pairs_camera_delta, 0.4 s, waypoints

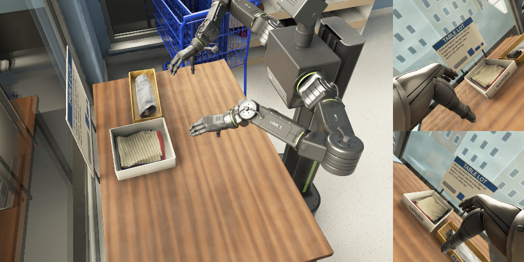R -57 -252 1388, -21 84 51, -83 12 -54, 81, tips 13 -10 103, 18 89 104, 3 90 106, -11 90 102, -23 86 87. L 32 3 1152, -31 54 78, 95 22 22, 81, tips 12 10 103, 17 -89 104, 4 -89 105, -11 -90 103, -24 -88 86. Base. Camera 1906, -3 -67 -74

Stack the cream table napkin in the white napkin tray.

R: position x=-2 y=-31 z=-34 grip=-1 thumb thumb_x=+0 thumb_y=+1 thumb_z=+0 index index_x=+0 index_y=+0 index_z=+1 middle middle_x=+0 middle_y=+0 middle_z=-1 ring ring_x=+0 ring_y=+0 ring_z=+0 little little_x=+0 little_y=+2 little_z=+0 | L: position x=-1 y=-31 z=-34 thumb thumb_x=+0 thumb_y=+0 thumb_z=+0 index index_x=+0 index_y=+0 index_z=+0 middle middle_x=+0 middle_y=+0 middle_z=+0 ring ring_x=+0 ring_y=+0 ring_z=+0 little little_x=+1 little_y=+1 little_z=+0 | base forward=+0 left=+0 turn_left=+0.0
